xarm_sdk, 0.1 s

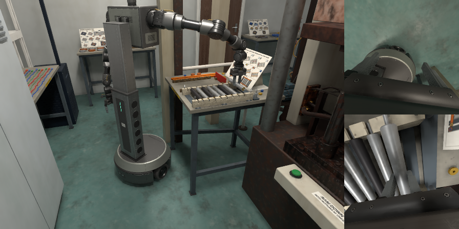R 399 -710 951, 0 0 -100, 82 -57 0, 29. L -20 385 562, 0 0 -100, 98 17 0, 110. Base. Camera -1109 -1338 1549, 67 57 -48, 64 -77 -2
right.set_servo_cartesian([399.3, -709.5, 951.4, -179.8, 0.1, 55.0])
right.set_gripper_position(225)
left.set_servo_cartesian([-19.6, 384.9, 561.9, -179.8, 0.2, 100.1])
left.set_gripper_position(850)
base.move(0.0, 0.0, 0.0)

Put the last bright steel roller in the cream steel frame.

right.set_servo_cartesian([399.3, -709.0, 948.4, -179.9, 0.0, 55.0])
right.set_gripper_position(163)
left.set_servo_cartesian([-19.8, 384.9, 561.6, -179.8, 0.2, 100.1])
